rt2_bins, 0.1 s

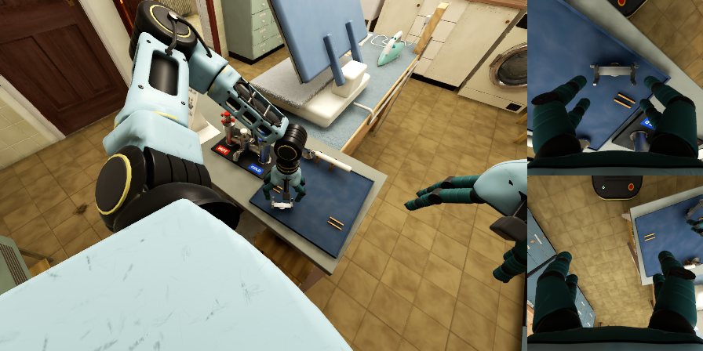R 411 -18 332, 0 0 -100, 0 100 0, 112, tips 19 -66 131, 19 66 131, -19 66 131, -19 -66 131. L 348 302 76, 0 0 -100, -76 65 1, 76, tips 19 46 131, 19 -46 131, -19 -46 131, -19 46 131. Base. Head 54 53. Camera 97 61 633, 35 48 -80, 81 -59 0

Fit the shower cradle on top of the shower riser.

0 128 128 128 128 128 128 0 128 128 128 128 128 128 128 128 128 128 128 128 128 128 128 128 127 129 81 128 128 128 128 128 128 128 128 128 128 128 128 128 128 128 128 128
